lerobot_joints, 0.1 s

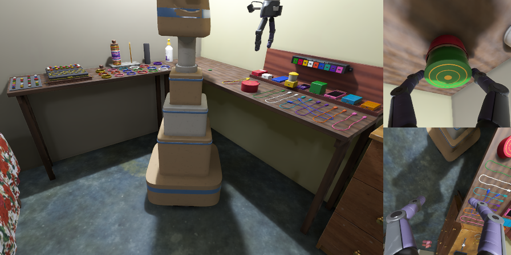R joints 123 55 -112 128 -83 17 110, 307 -338 1033, 0 0 -100, 64 77 0, 89, tips 0 -53 146, 0 53 146. L joints 63 111 -142 89 3 -6 48, -3 732 812, 14 35 -93, -92 39 1, 91, tips 0 56 146, 0 -52 147. Torso joints 548. Base. Camera 37 -1197 1142, 0 87 -49, 100 1 3
{"right_j1.pos": 123.0, "right_j2.pos": 55.5, "right_j3.pos": -112.5, "right_j4.pos": 127.9, "right_j5.pos": -82.6, "right_j6.pos": 16.7, "right_j7.pos": 110.0, "right_grip.pos": 71, "right_thumb_x.pos": 0.0, "right_thumb_y.pos": -53.2, "right_thumb_z.pos": 146.1, "right_index_x.pos": 0.0, "right_index_y.pos": 52.7, "right_index_z.pos": 146.5, "left_j1.pos": 62.8, "left_j2.pos": 111.4, "left_j3.pos": -141.9, "left_j4.pos": 89.2, "left_j5.pos": 2.7, "left_j6.pos": -6.4, "left_j7.pos": 48.5, "left_grip.pos": 72, "left_thumb_x.pos": 0.0, "left_thumb_y.pos": 55.6, "left_thumb_z.pos": 145.7, "left_index_x.pos": 0.0, "left_index_y.pos": -52.3, "left_index_z.pos": 146.7, "t1.pos": 547.7, "forward.pos": 0.0, "left.pos": 0.0, "turn_left.pos": 0.0}

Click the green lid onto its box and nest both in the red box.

{"right_j1.pos": 123.0, "right_j2.pos": 55.5, "right_j3.pos": -112.5, "right_j4.pos": 127.9, "right_j5.pos": -82.6, "right_j6.pos": 16.7, "right_j7.pos": 109.9, "right_grip.pos": 71, "right_thumb_x.pos": 0.0, "right_thumb_y.pos": -53.3, "right_thumb_z.pos": 146.1, "right_index_x.pos": 0.0, "right_index_y.pos": 52.7, "right_index_z.pos": 146.4, "left_j1.pos": 61.0, "left_j2.pos": 112.8, "left_j3.pos": -138.9, "left_j4.pos": 90.6, "left_j5.pos": 1.4, "left_j6.pos": -6.4, "left_j7.pos": 47.9, "left_grip.pos": 90, "left_thumb_x.pos": 0.0, "left_thumb_y.pos": 65.9, "left_thumb_z.pos": 145.7, "left_index_x.pos": 0.0, "left_index_y.pos": -64.2, "left_index_z.pos": 146.7, "t1.pos": 547.7, "forward.pos": 0.0, "left.pos": 0.1, "turn_left.pos": 0.0}
